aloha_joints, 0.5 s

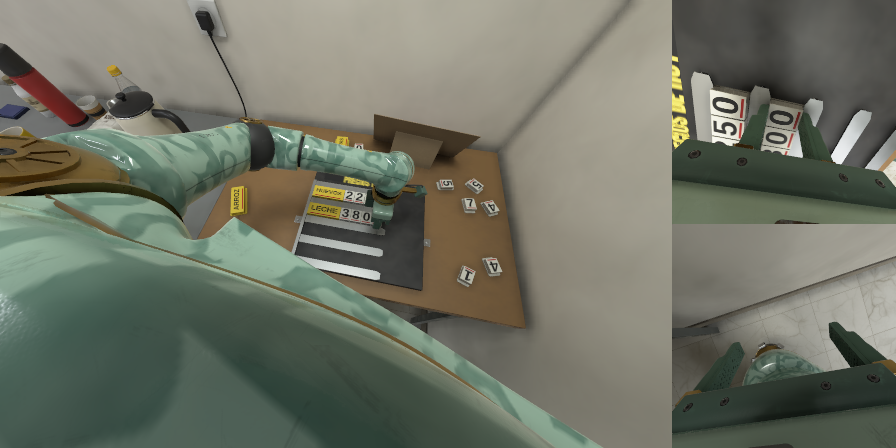R joints -27 5 -10 70 134 58 94, 55 -313 562, -3 -39 -92, -96 -23 13, 110. L joints 58 24 -84 88 86 -95 -156, 432 96 833, 0 -1 -100, -94 -35 0, 39. Torso joints 398. Base. Head 32 63. Camera 100 33 1415, 39 24 -89, 53 -85 0
[1.021, 0.416, -1.466, 1.528, 1.507, -1.666, -2.716, 0.35, -0.471, 0.093, -0.178, 1.222, 2.332, 1.009, 1.634, 1.00, 0.398, 0.000, 0.000, 0.000, 0.557, 1.099]

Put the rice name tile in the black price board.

[1.025, 0.421, -1.465, 1.538, 1.514, -1.673, -2.711, 0.57, -0.472, 0.092, -0.178, 1.223, 2.331, 1.009, 1.634, 1.00, 0.398, 0.000, 0.000, 0.000, 0.556, 1.099]
